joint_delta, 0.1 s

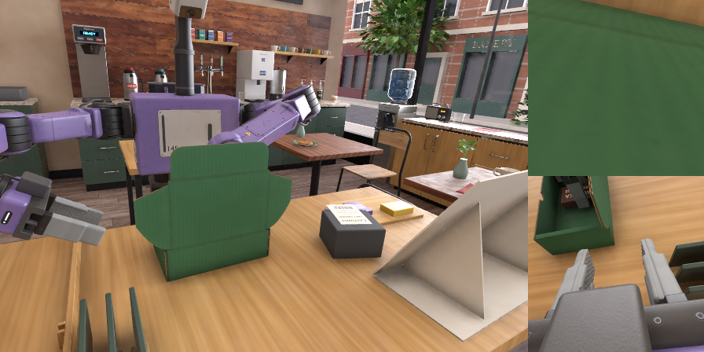R joints 94 47 87 52 7 -110 -53, 614 -265 154, -5 86 -50, 100 6 0, 52. L joints 109 10 65 80 -41 -87 92, 519 -8 25, -1 0 -100, 6 -100 0, 55. Torso joints 682. Base. Camera 1132 -217 401, -85 41 -31, 42 91 5

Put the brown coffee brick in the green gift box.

R499499500498500499500500 L492500499500491506501515 B500500500
